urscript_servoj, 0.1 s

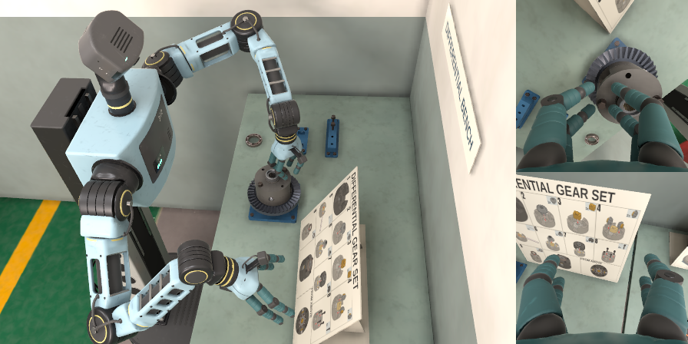R joints 1 44 25 133 -121 90 -86, 469 -340 260, 69 19 -70, 27 -96 0, 112, tips 18 -66 131, 19 65 131, -19 65 132, -19 -66 131. L joints 104 35 -111 107 -82 75 -72, 437 109 144, -1 0 -100, -78 -63 1, 21, tips 18 20 132, 19 -18 131, -19 -18 131, -19 17 131. Torso joints 726. Base. Camera 576 -836 1223, -16 64 -75, 99 14 -8
servoj([0.0159, 0.7699, 0.4413, 2.3169, -2.1077, 1.5767, -1.5065]) # right
rq_move(0) # right
set_thumb([0.018, -0.066, 0.131]) # right
set_index([0.019, 0.065, 0.131]) # right
set_middle([-0.019, 0.065, 0.132]) # right
set_ring([-0.019, -0.066, 0.131]) # right
servoj([1.8209, 0.6146, -1.9440, 1.8723, -1.4320, 1.3007, -1.2591]) # left
rq_move(207) # left
set_thumb([0.018, 0.020, 0.132]) # left
set_index([0.019, -0.018, 0.131]) # left
set_middle([-0.019, -0.018, 0.131]) # left
set_ring([-0.019, 0.017, 0.131]) # left
set_torso([0.726])
set_base([0.000, 0.000, 0.0000])

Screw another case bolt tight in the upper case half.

servoj([0.0180, 0.7713, 0.4410, 2.3170, -2.1066, 1.5781, -1.5052]) # right
rq_move(1) # right
servoj([1.8558, 0.6285, -1.9838, 1.8648, -1.4145, 1.2758, -0.6734]) # left
rq_move(210) # left
set_thumb([0.018, 0.018, 0.131]) # left
set_index([0.019, -0.017, 0.131]) # left
set_middle([-0.019, -0.017, 0.131]) # left
set_base([0.000, 0.000, 0.0005])
